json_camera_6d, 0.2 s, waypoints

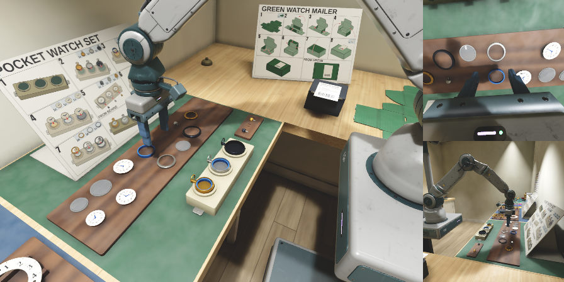R -142 -20 617, -2 77 63, -47 55 -69, 60. Base. Camera 468, 2 -77 -64
{"arm": {"position": [-0.142, -0.020, 0.617], "rotation": [0.883, 0.310, -0.353, -0.469, 0.553, -0.689], "gripper": 0.060}, "base": [0.000, 0.000, 0.000]}

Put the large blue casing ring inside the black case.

{"arm": {"position": [-0.176, -0.020, 0.633], "rotation": [0.879, 0.308, -0.363, -0.476, 0.552, -0.685], "gripper": 0.060}, "base": [0.000, 0.000, 0.000]}
